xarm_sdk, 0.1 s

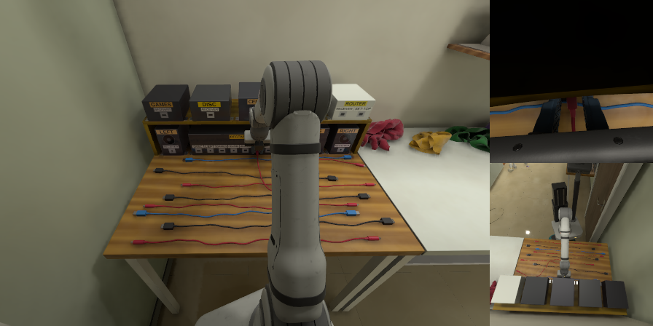R 638 -186 819, 34 -14 -93, -35 -94 1, 25. Base. Head -21 41. Camera 2 119 1359, 70 -27 -66, -36 -93 0
arm.set_servo_cartesian([638.2, -185.9, 818.7, 179.6, -21.7, -20.6])
arm.set_gripper_position(191)
base.move(0.0, 0.0, 0.0)
head.move(-21.2, 41.0)

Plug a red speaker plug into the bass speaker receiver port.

arm.set_servo_cartesian([635.6, -184.9, 827.4, 179.6, -21.7, -20.6])
base.move(-0.3, 0.0, 0.0)
